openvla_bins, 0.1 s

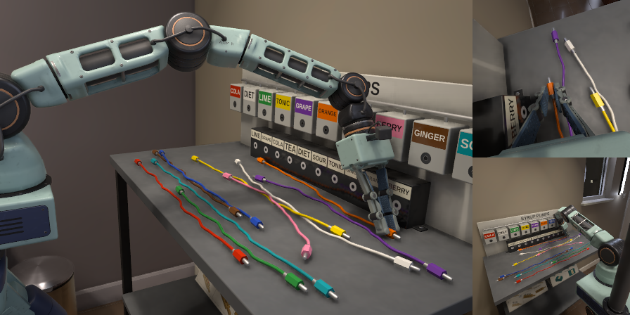R 298 131 812, 22 96 -18, -88 11 -47, 15. Base. Camera 1221, 2 -96 -27

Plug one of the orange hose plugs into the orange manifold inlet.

126 125 126 128 128 128 0 128 128 128
